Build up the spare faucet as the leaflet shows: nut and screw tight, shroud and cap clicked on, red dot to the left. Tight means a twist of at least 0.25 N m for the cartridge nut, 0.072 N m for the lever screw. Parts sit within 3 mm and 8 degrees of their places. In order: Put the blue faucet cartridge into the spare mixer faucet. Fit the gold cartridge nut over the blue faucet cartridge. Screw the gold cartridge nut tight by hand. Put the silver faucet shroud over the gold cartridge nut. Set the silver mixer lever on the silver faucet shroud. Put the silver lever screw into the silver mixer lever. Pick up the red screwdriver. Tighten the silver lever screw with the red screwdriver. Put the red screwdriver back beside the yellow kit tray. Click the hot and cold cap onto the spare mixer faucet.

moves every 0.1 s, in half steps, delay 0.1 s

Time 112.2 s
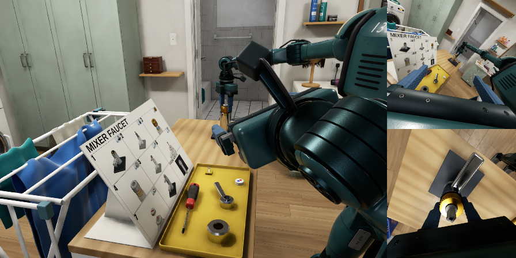C521 R538596559499600501539502408049e602530523 L524533346490519598592466517110e584574289

R500500500496530498500
R500500500496520498500
R500500500496512498500
hold
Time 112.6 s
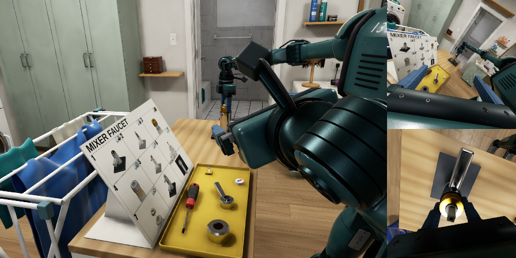C521 R538596559499600501527501404049e602530523 L524533346490519598592466517110e584574289

R500500500500500500500
hold
hold
hold
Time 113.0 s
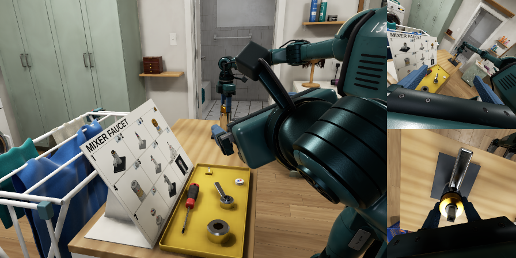C521 R538596559499600501527501404049e602530523 L524533346490519598592466517110e584574289

hold
R500500500500514500500
R500500500500528500500
R500500500500530500500
R500500500500524500500
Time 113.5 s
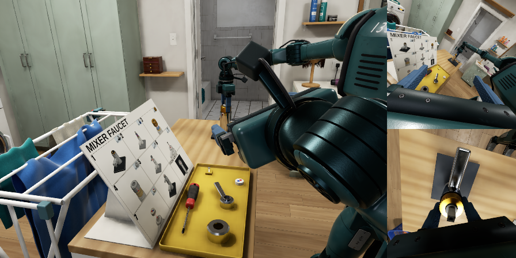C521 R538596559499600501516501401049e602530523 L524533346490519598592466517110e584574289

R500500500500518500500
hold
hold
R500500500500510500515
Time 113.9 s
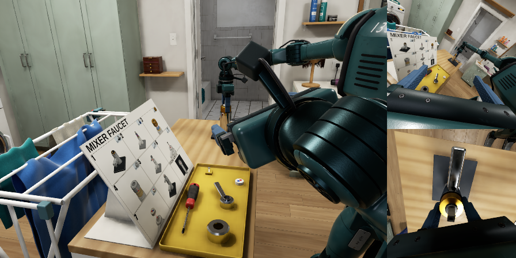C521 R537596559499600501512501401049e602530523 L524533346490519598592466517110e584574289

hold
hold
hold
hold
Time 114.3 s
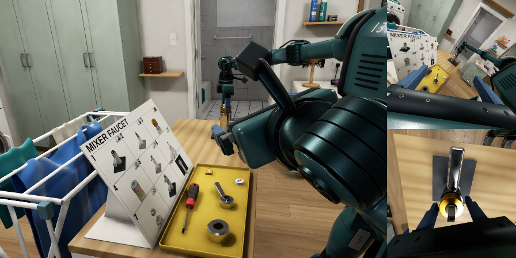C521 R538596559499600501508501400064e602530523 L524533346490519598592466517110e583574289

hold
R500474500
R500446500
R501434498
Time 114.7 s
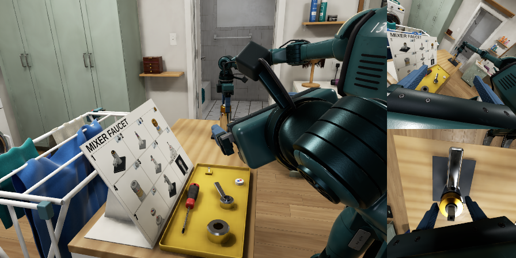C521 R537590559499600501508501400064e603528523 L524533346490519598592466517110e584574289

R501436489502496501500
R496456457507480499500
R494478424515466497503
R493494400520456497500
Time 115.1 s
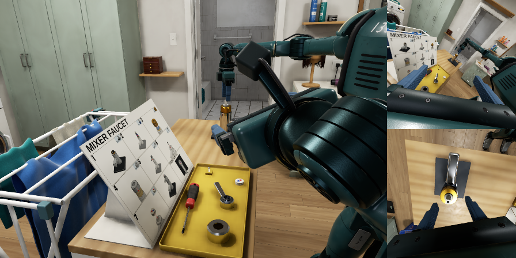C521 R537581552499600505518506402064e608524525 L524533346490519598592466517110e584574289

R491502391522450498504
R490506385522448498500
R488504384522448498500
R487504381522448498500
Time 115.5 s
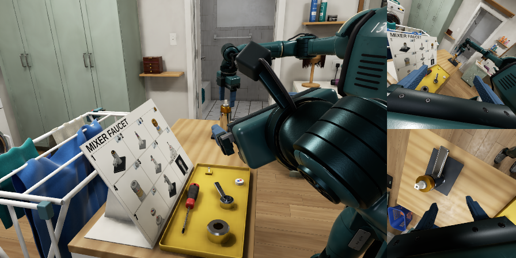C521 R535581528496598522553521418068e610525525 L524533346490519598592466517110e584574289

R487506381520450497500e462506491
R486510383520452497500
R486510383519454499503
R487514381519456499500
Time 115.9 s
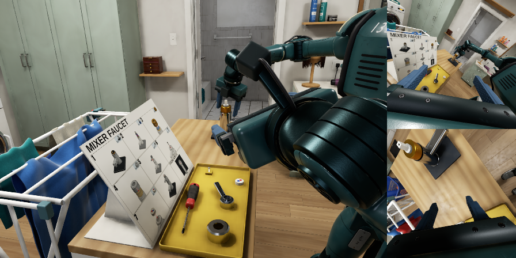C521 R531583501486593534580531448068e599528522 L524533346490519598592466517110e583574289

R487516381519458499500
R487518381517460498500e417520452
R487520381517458498500e413518442
R485520380522450498500e416518436
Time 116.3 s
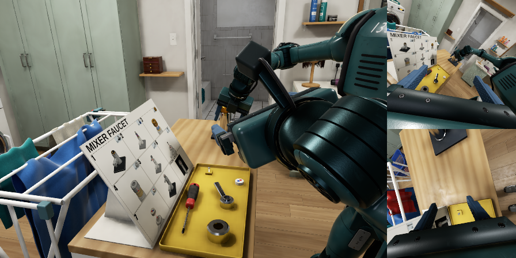C521 R528586475475588541592535481071e581533512 L524533346490519598592466517110e583574289

R485522380524444497500
R485524380524442497500
R485526380524440497500
R485526380524440497500
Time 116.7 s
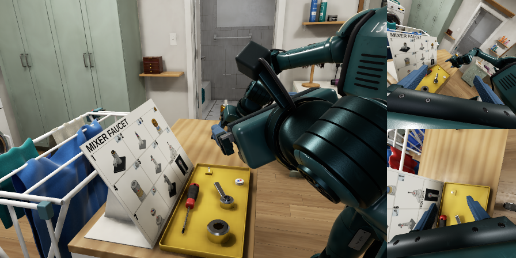C521 R525592448459581542591531528071e564537493 L524533346490519598592466517110e584574289

R486526379523442499500e444504401
R487528377523444499500e445482393
R486530379523446499500e454480388
R488530380522446498500e470494392
